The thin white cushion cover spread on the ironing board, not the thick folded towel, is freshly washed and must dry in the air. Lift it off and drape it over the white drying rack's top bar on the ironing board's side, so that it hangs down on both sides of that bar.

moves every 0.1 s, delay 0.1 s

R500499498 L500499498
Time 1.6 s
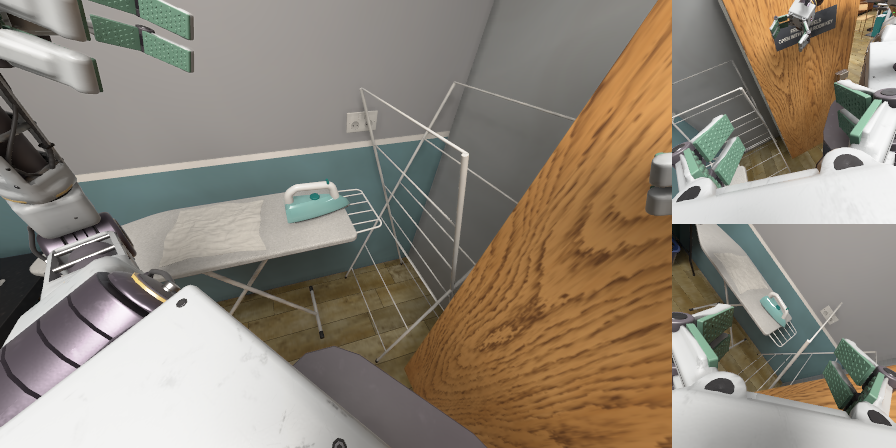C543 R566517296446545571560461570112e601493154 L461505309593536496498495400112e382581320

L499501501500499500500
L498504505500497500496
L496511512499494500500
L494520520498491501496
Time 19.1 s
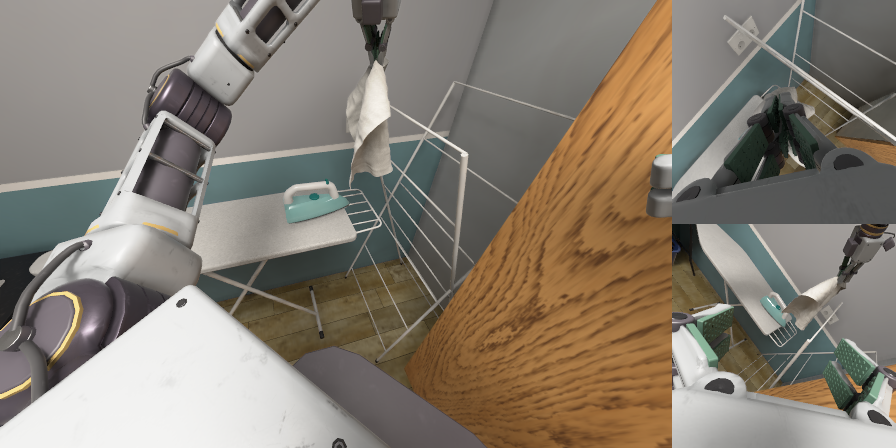C543 R565517295446545571560461570112e601493153 L520515405518581556595500470002e435532351

hold
hold
hold
hold
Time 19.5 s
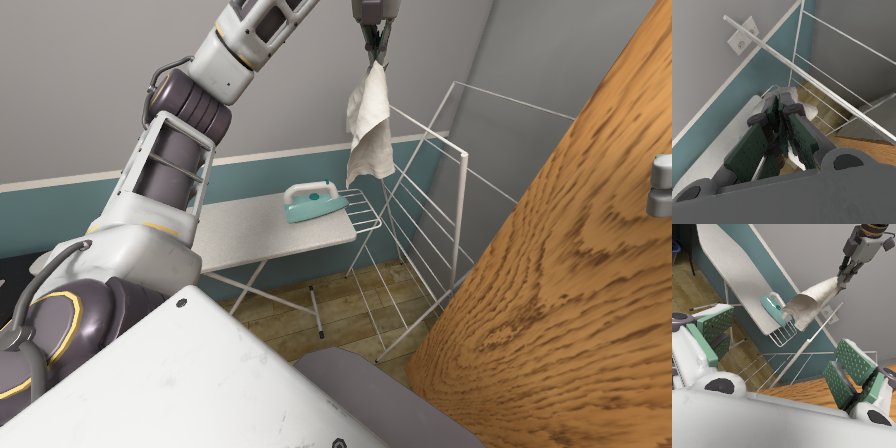C543 R565517295446545571560461570112e601493153 L520515405518581556595500470002e435532351

hold
hold
hold
hold
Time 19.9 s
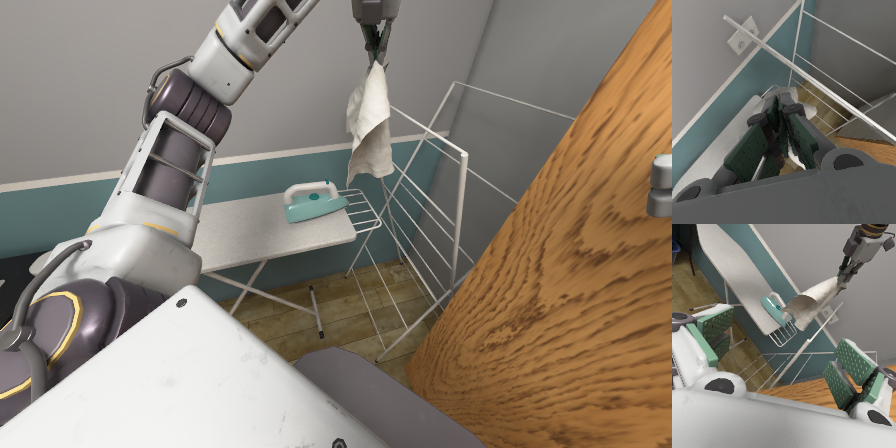C543 R565517295446545571560461570112e601493153 L520515405518581556595500470002e435532351

hold
hold
hold
hold
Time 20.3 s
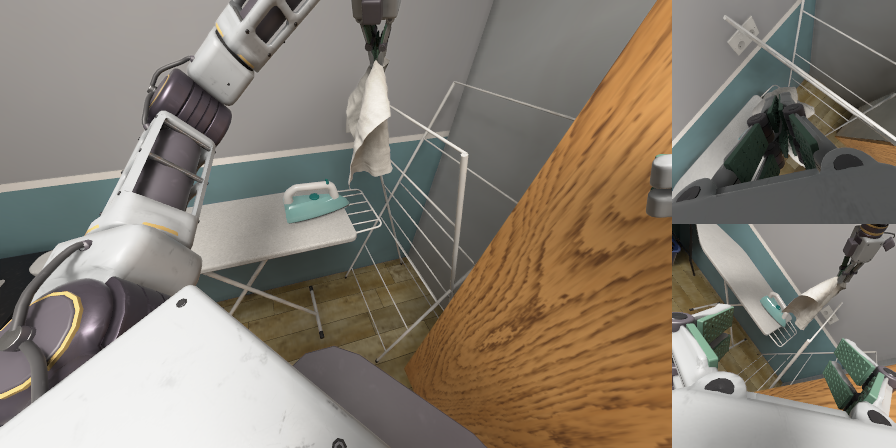C543 R565517295446545571560461570112e601493153 L520515405518581556595500470002e435532351

hold
hold
hold
hold
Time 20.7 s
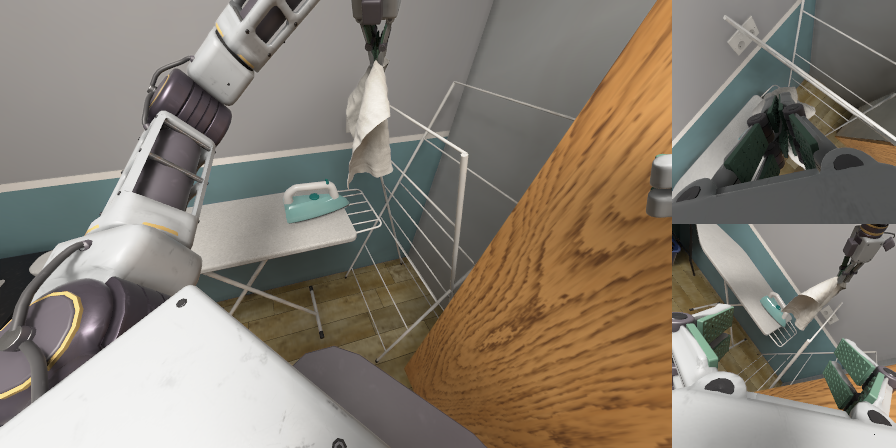C543 R565517295446545571560461570112e601493153 L520515405518581556595500470002e435532351

hold
hold
hold
hold
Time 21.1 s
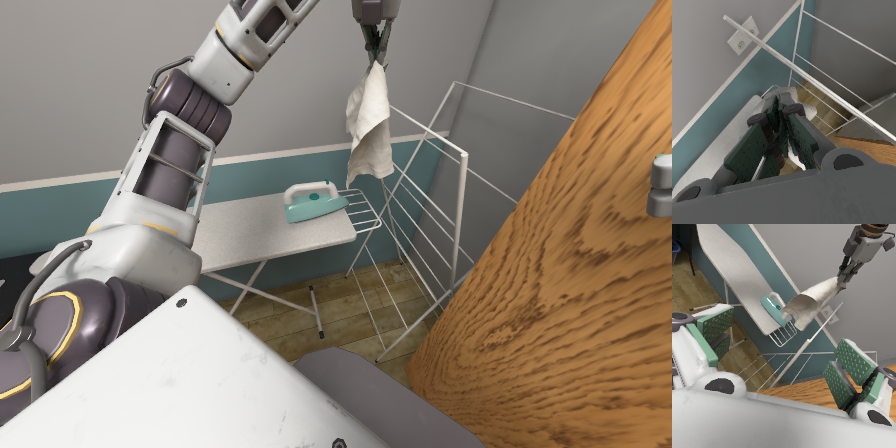C543 R565517295446545571560461570112e601493153 L520515405518581556595500470002e435532351

hold
L504498500
L511498502
L521498505
L531498507501500500500
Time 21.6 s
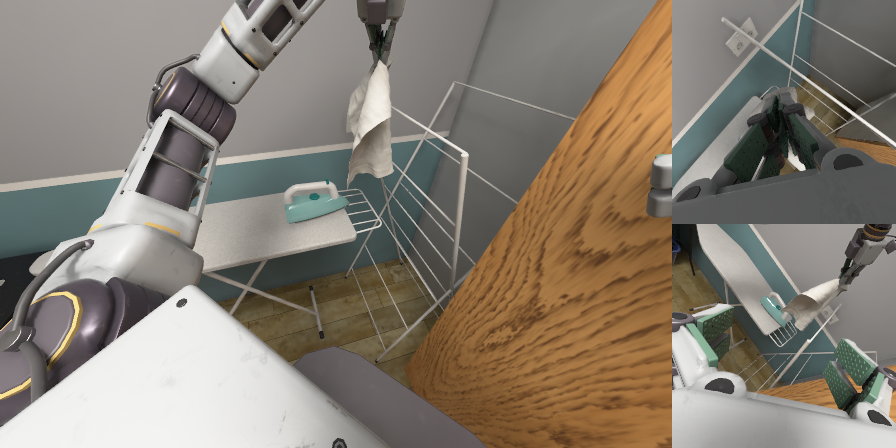C543 R565517296446545571560461570112e601493153 L524515407518581556595500470002e437531351

L538498509
L541498511502500500500
L541498511
L539498510
